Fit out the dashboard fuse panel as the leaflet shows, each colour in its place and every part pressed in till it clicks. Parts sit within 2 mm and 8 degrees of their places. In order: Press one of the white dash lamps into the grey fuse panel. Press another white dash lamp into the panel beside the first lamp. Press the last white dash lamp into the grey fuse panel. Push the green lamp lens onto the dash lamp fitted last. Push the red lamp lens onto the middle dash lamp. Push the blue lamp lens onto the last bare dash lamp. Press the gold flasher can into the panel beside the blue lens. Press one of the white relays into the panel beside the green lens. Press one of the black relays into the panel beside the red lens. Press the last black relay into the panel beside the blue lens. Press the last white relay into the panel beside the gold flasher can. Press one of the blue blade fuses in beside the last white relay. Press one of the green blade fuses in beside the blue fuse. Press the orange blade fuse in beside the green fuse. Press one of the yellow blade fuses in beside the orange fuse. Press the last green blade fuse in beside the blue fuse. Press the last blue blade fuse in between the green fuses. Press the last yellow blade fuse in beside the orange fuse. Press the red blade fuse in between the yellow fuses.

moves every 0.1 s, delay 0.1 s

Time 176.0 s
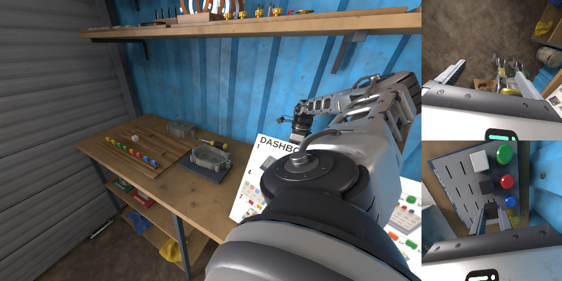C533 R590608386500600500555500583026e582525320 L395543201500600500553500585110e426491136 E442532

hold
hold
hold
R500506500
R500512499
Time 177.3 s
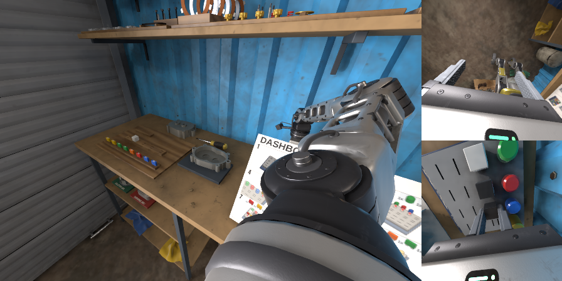C533 R590616386500600500555500583026e581528323 L395543201500600500553500585110e427491137 E442532

R499503500
R500499500
R500498500
hold
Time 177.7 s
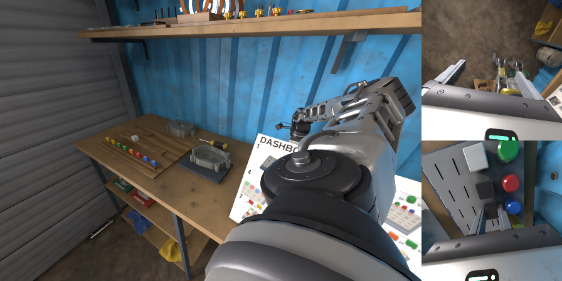C533 R590615386500600500555500583026e581527322 L395543201500600500553500585110e426491136 E442532

hold
R500499500
hold
hold
hold
R500500500
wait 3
R500500500500500500510
R500500500500500500507
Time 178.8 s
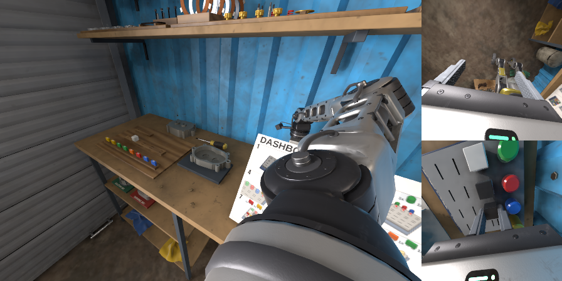C533 R590615386500600500555500583036e581527323 L395543201500600500553500585110e426491136 E442532

hold
hold
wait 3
Re503504497
Re506509495
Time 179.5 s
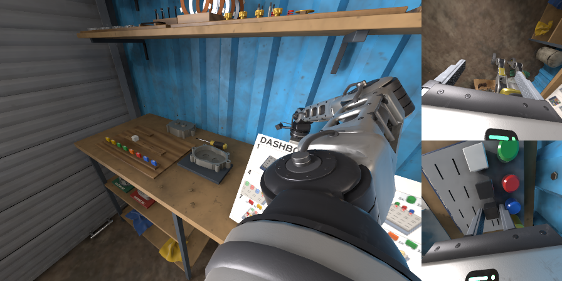C533 R590615386500600500555500583033e582528322 L395543201500600500553500585110e426491136 E442532

Re506510495
Re506511494
Re506512493
Re505511494
